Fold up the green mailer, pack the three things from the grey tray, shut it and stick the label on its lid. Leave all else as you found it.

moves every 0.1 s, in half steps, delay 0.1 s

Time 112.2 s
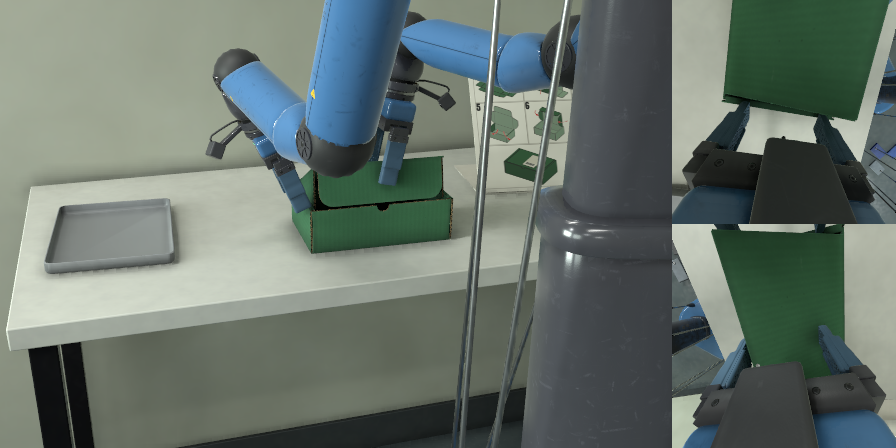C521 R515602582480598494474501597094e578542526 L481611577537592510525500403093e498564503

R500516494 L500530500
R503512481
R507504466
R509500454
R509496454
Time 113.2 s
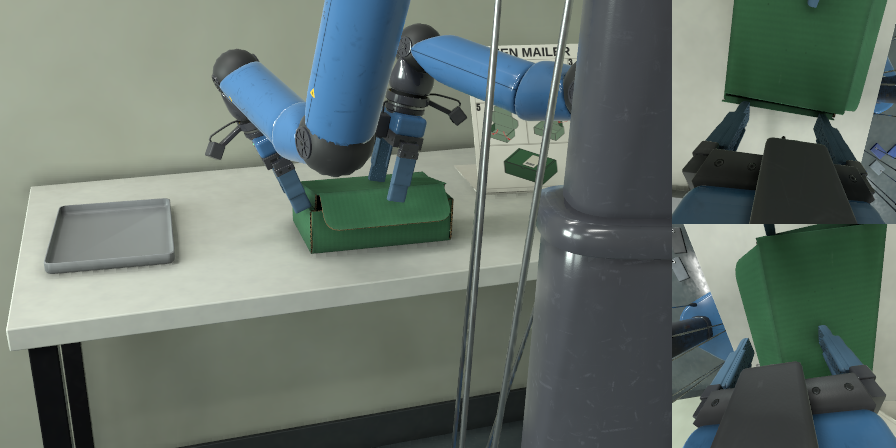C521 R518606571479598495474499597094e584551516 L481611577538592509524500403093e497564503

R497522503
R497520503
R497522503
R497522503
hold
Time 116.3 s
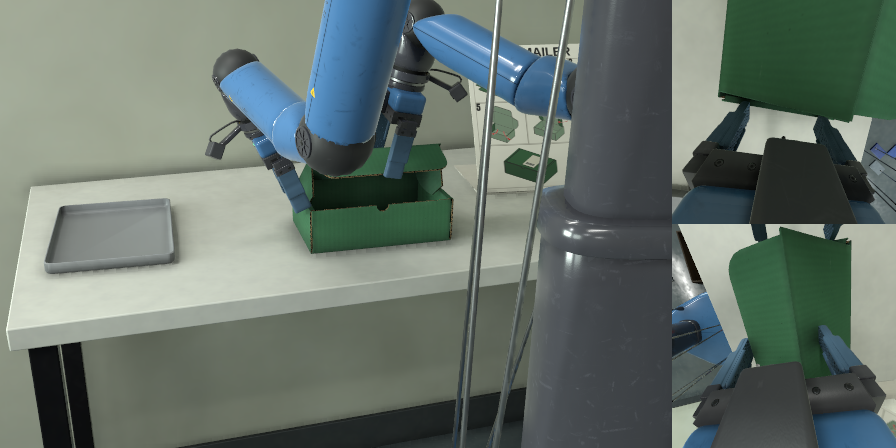C521 R516595574477597508476486596094e584553514 L481611577537592509525500403093e497564503

R491538527517502505500
R491538527513500504500
R491534527
R491526527496500499500
R494518519
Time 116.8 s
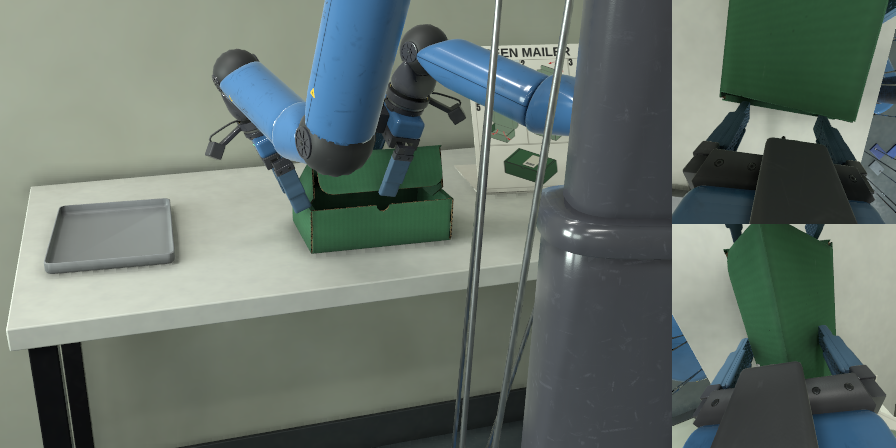C521 R515602580473593524477469592094e586556510 L481611577537592509525500403093e497564503

R496512510
hold
R496506504497502500500
hold
hold
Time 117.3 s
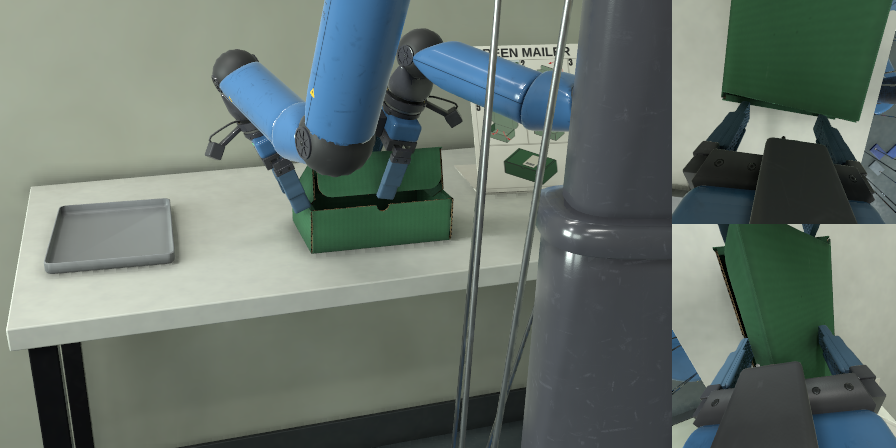C521 R514604582473594523477471593094e585554512 L481611577538592509525500403093e497564503

R499508504487500496500
R500514506477500495500
R501522501473502494500
R503526497471502493500
R501516499476500494500
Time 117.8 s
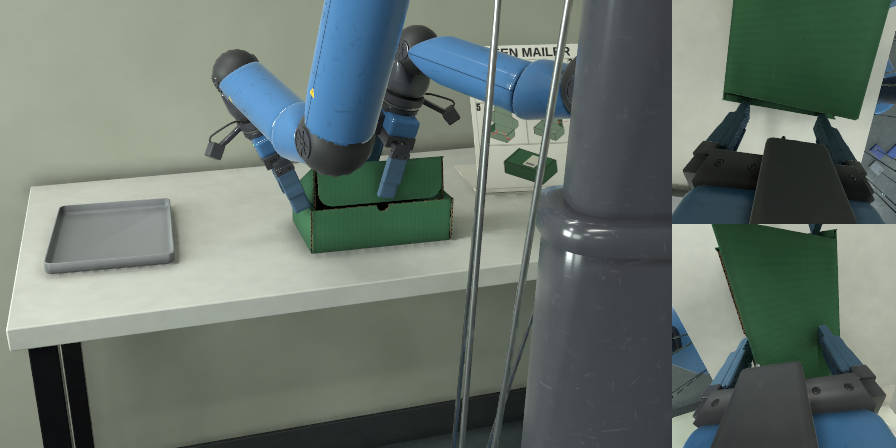C521 R514605582476597510476484596094e583551517 L481611577538592509525500403092e497564503

R501514496480500495500
R502516491483500495500
R502514491483500495500
R501512493
hold
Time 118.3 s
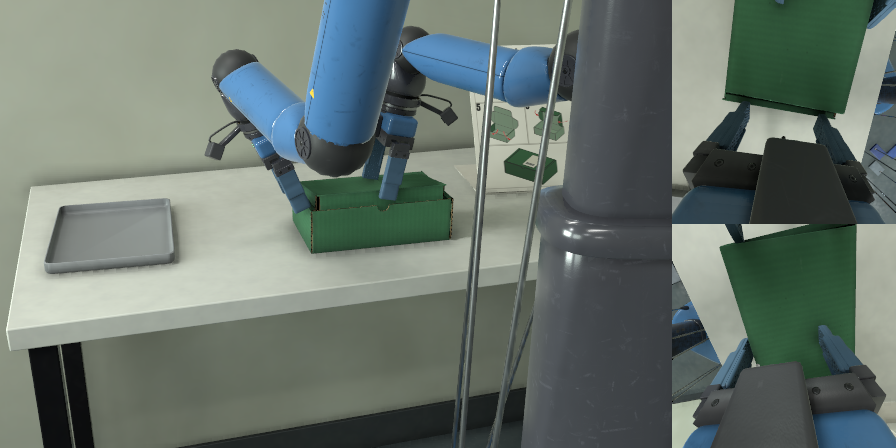C521 R515607580479598496476498597094e580545522 L481611577538592509525500403093e497564503

hold
R502500489
R505494474
R505488464
R508486461
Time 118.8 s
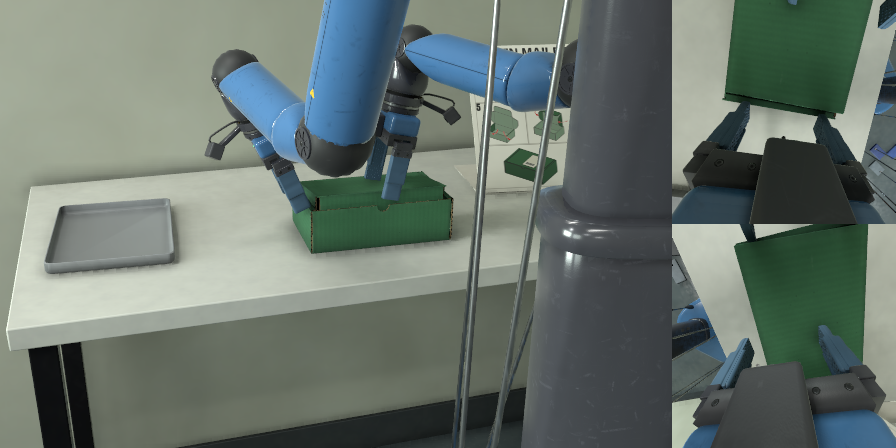C521 R516606576480598496476499597094e581547520 L481611577538592509525500403093e497564503

R506504473
R501526490
R497532500
R497528503
R497522503
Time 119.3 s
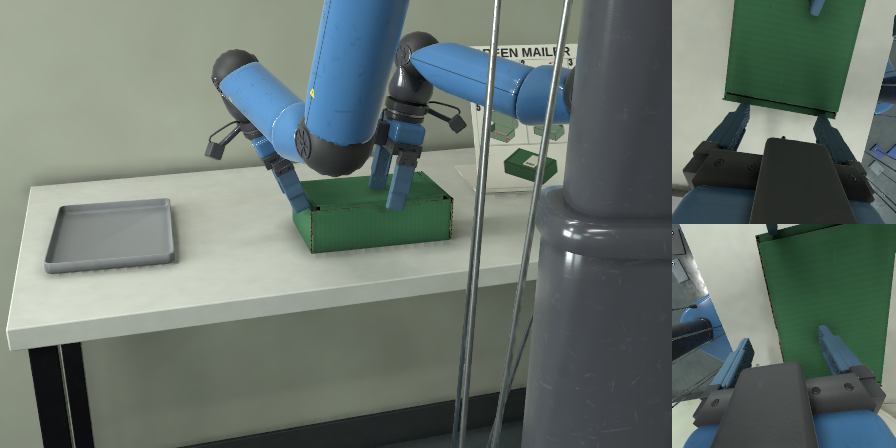C521 R517609570480598496476499597094e584552515 L481611577538592509525500403093e497564503

R497518503
hold
R497512503
hold
hold
R513480504511500502500 L507498504513498504460
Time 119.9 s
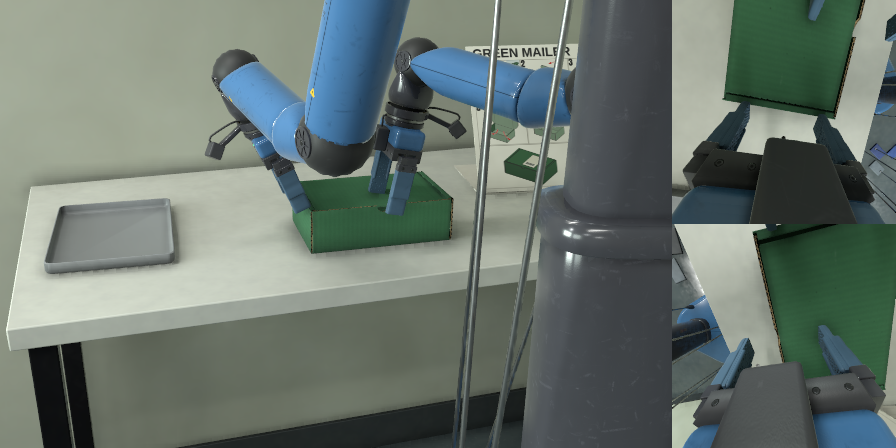C521 R517610570479598497476498597094e584552515 L481611577537592509525500403093e497564503

R534450507526500507500 L515470513527494503460
R571448508530502509500 L531450537539486495460
R608468506529502507500 L545444552543480485500
R625482506526502507500 L546454553537480480460
R626486510526504507500 L536470544529484483460
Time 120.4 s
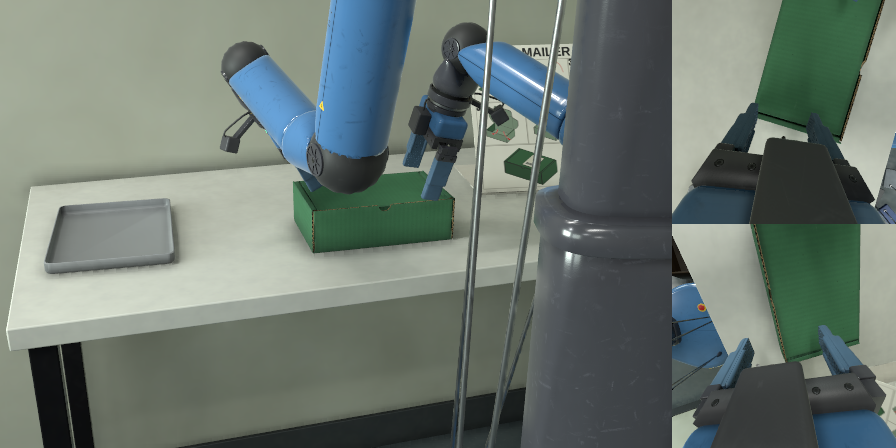C521 R535601572474595519478475594094e598563503 L488602586540583539536524410063e502567495

R624490513526504505500 L518486527515490489460
R622490514526504505500 L503498511505496494460
R621490513526504505500 L497500503501500499460
R624488510526504505500 L499500499500500500469
R626488510526504507500
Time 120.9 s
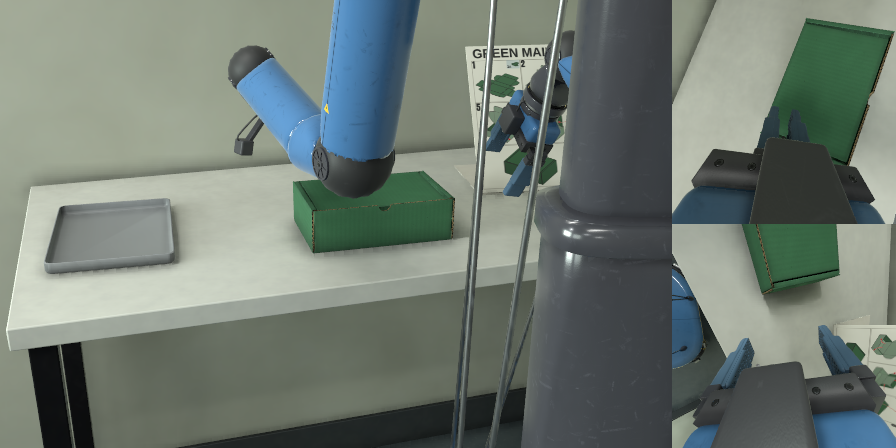C521 R569598575469586542483452586094e617569483 L491599591543576549543530415009e504568493

R626488510526504507500
R624490510526504505500
R622492511526504505500
R624492513526504505500
R624492513524504503500
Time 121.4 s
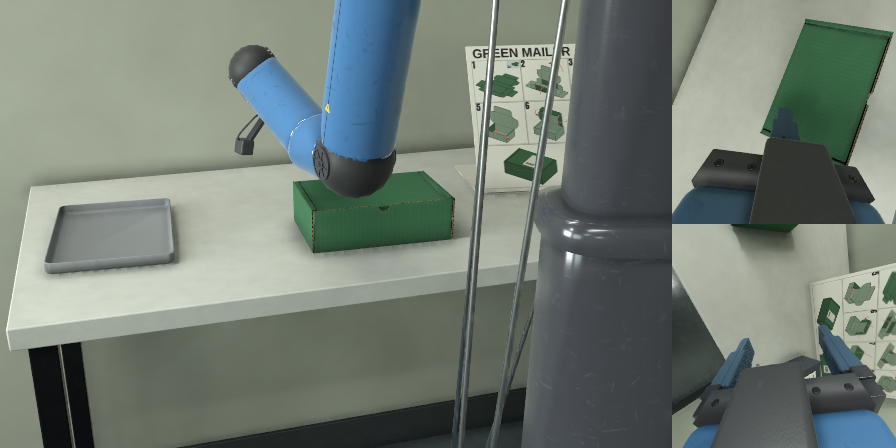C521 R603595578466571561490432573094e621569465 L492599591543576549543530415000e504568493

R624492513523504505500
R625492511524504506500
R625494511524504506500
R617502512526504505500
R580530508527504506500
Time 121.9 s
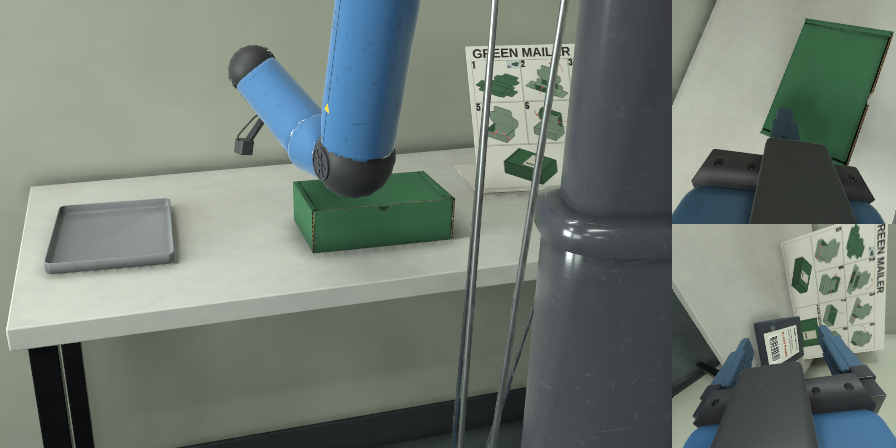C521 R636593581464554576496417556094e616569467 L492599591543576549543530415000e504568493

R540554504527504506500
R514540502519504503500
R506514500
hold
hold
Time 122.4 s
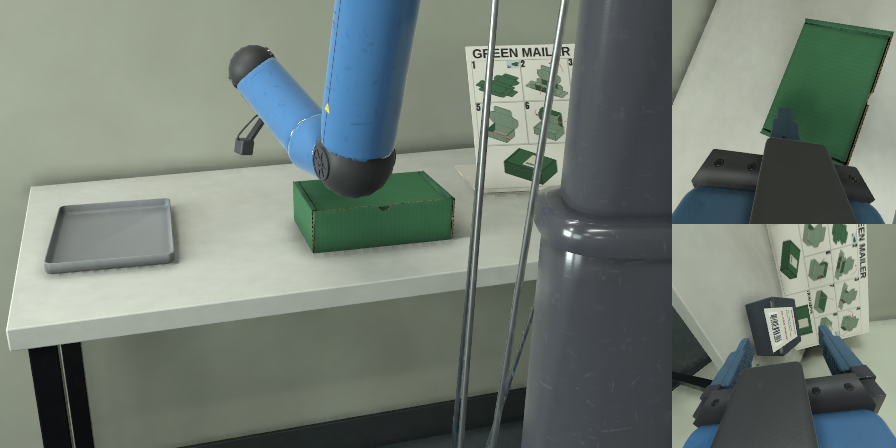C521 R645601582464539585500409542094e616569470 L492599591543576549543530415000e504568493

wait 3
R503498497
hold
R501498499
hold
hold
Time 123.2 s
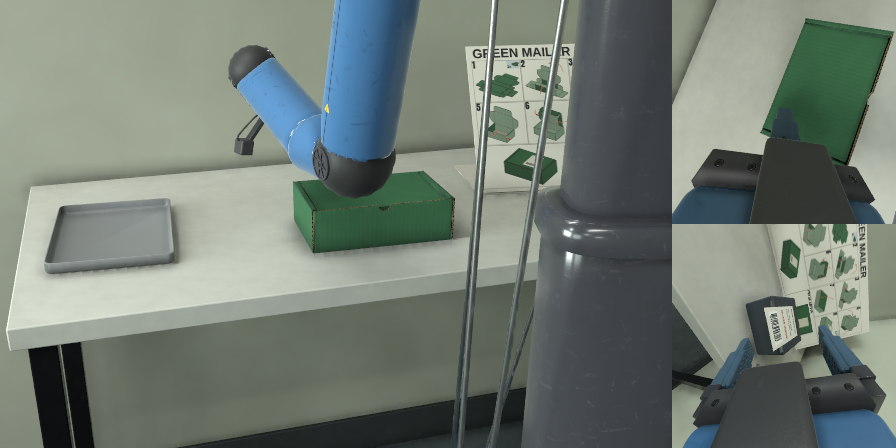C521 R645601582464540585500409542094e616569470 L492599591543576549543530415000e504568493

R497508503500500500460
R495516509500498500460
R494518513500498500460
R494518513500500500460
R491516519500500500462
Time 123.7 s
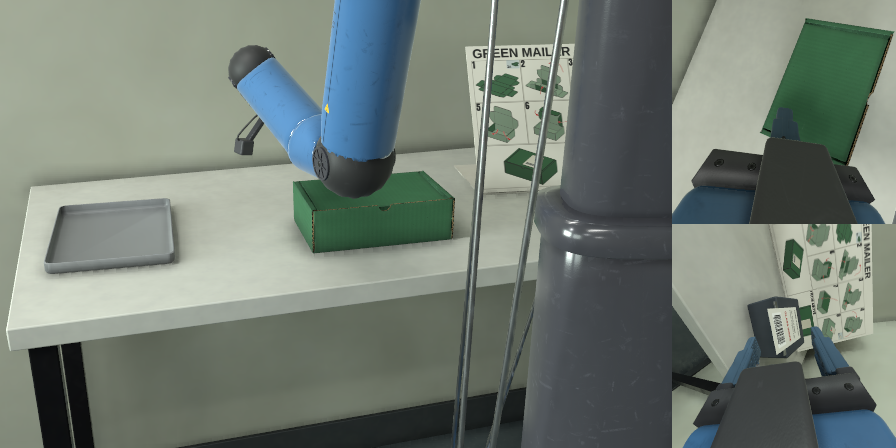C521 R644604584464540584500409542067e617570471 L492599591543576549543530415000e504568493

R490514523
R490512526
R488510525
R492506515
R499502504
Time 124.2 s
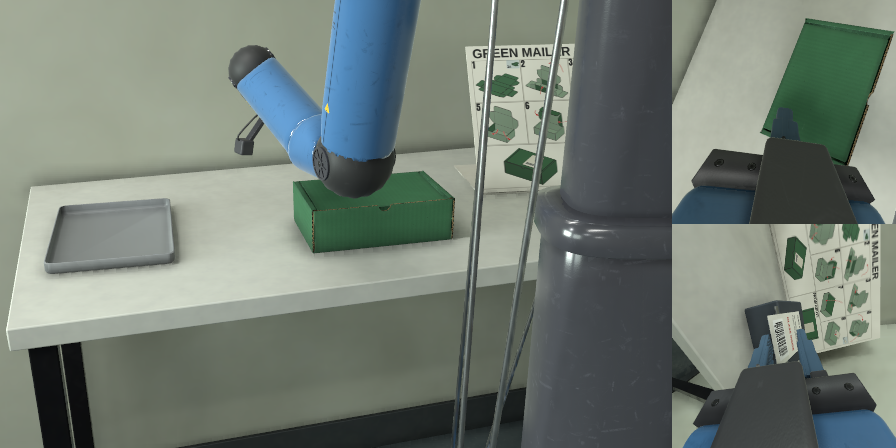C521 R641608590464540584499409542036e620570474 L492599591543576549543530415000e504568493

hold
hold
R500500500500500500464
R500500500
hold
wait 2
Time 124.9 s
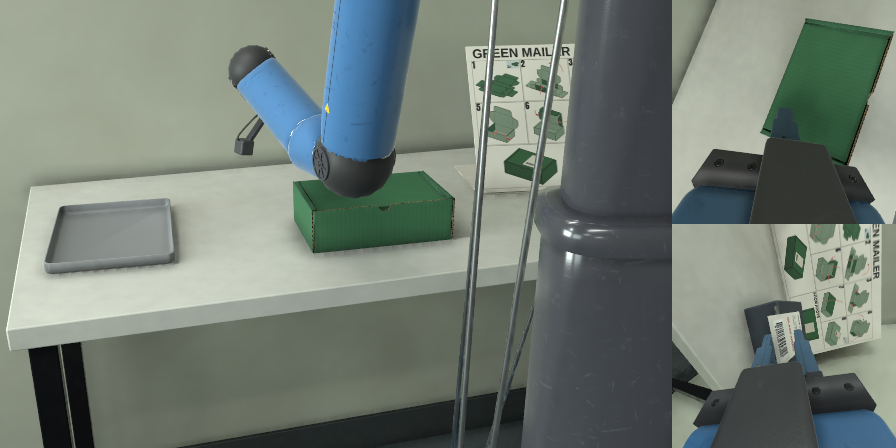C521 R641608590464540584500409542022e620570475 L492599591543576549543530415000e504568493

hold
hold
hold
hold
hold
